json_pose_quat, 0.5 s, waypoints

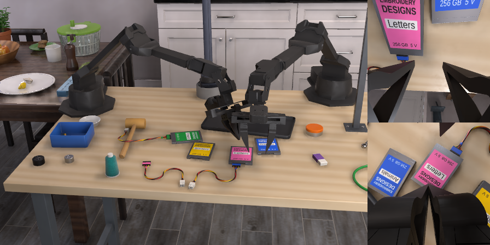R 441 58 843, 42 24 -88, 47 -88 -1, 0. L 543 103 853, 22 -4 -97, 17 99 0, 46. Camera 1751 -107 1534, -90 0 -44, 2 100 -4
{"right": {"position": [0.441, 0.058, 0.843], "rotation": [0.066, -0.940, -0.235, -0.238], "gripper": 0.000}, "left": {"position": [0.543, 0.103, 0.853], "rotation": [0.114, 0.085, 0.990, -0.010], "gripper": 0.046}}

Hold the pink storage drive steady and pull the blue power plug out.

{"right": {"position": [0.447, 0.061, 0.825]}, "left": {"position": [0.542, 0.102, 0.853], "rotation": [0.113, 0.086, 0.990, -0.012]}}
